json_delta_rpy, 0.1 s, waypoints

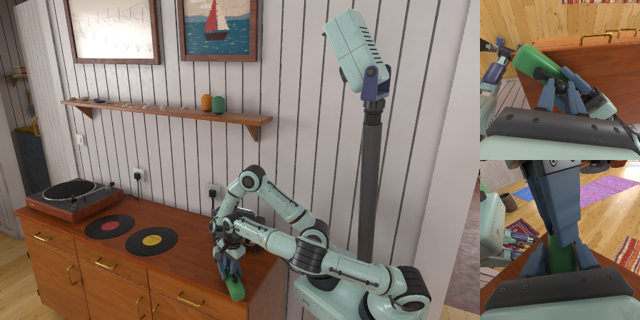R 214 -342 45, 27 85 -44, 95 -30 0, 54. L 224 -338 87, -3 -18 -98, 20 -96 17, 24. Camera 780 480 863, -56 -76 -32, -80 59 0

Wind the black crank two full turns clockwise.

{"right": {"position": {"x": 1.8, "y": -1.1, "z": -2.9}, "rotation": {"roll": -0.3, "pitch": 0.2, "yaw": -0.3}, "grip": 0.47}, "left": {"position": {"x": -28.1, "y": 24.6, "z": -2.0}, "rotation": {"roll": 1.1, "pitch": 0.9, "yaw": -50.1}, "grip": 0.00}}
